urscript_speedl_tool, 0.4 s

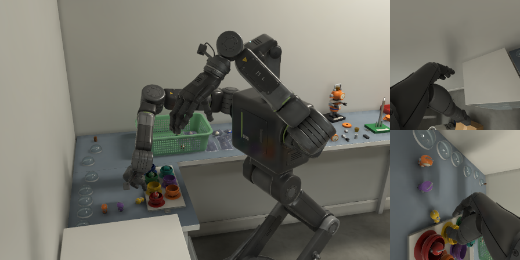R -213 881 1352, 33 88 35, -84 10 54, 15, tips 15 26 124, 16 68 125, 6 43 73, -10 40 65, -21 39 59. L -5 436 989, 0 100 0, 84 0 54, 96, tips 15 12 123, 21 -106 124, 4 -106 125, -13 -107 122, -28 -104 102. Base. Camera 952, 0 42 91, 100 0 0

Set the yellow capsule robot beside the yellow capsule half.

speedl(in_tool([0.023, 0.005, 0.030, 0.22, -0.28, 0.58]), a=5) # right
rq_move(205) # right
set_thumb([0.000, 0.000, 0.000]) # right
set_index([0.000, 0.000, 0.000]) # right
set_middle([0.000, 0.000, 0.000]) # right
set_ring([0.000, 0.000, 0.000]) # right
set_little([0.000, 0.000, 0.000]) # right
speedl(in_tool([-0.001, 0.000, 0.000, 0.00, 0.00, 0.00]), a=5) # left
rq_move(0) # left
set_thumb([0.000, 0.000, 0.000]) # left
set_index([0.000, 0.000, 0.000]) # left
set_middle([0.000, 0.000, 0.000]) # left
set_ring([0.000, 0.000, 0.000]) # left
set_little([0.000, 0.000, 0.000]) # left
set_base([0.000, 0.000, 0.000])
